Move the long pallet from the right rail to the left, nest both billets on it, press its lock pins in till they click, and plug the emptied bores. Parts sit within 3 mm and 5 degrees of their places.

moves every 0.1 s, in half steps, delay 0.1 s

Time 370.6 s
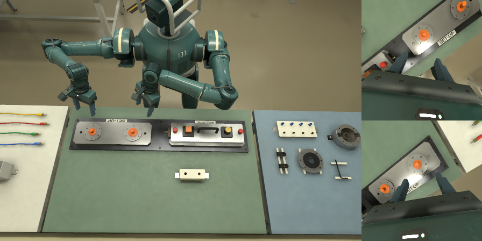C565 R398732368487595470408500538069e357706437 L465727369475594478434501575069e550692367

hold
hold
hold
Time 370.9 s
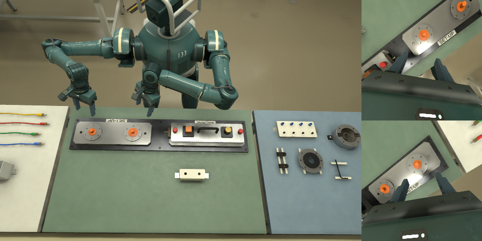C565 R398732368487595470408500538069e357706437 L465727369475594478434501575069e550692367

hold
hold
hold
hold
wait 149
done
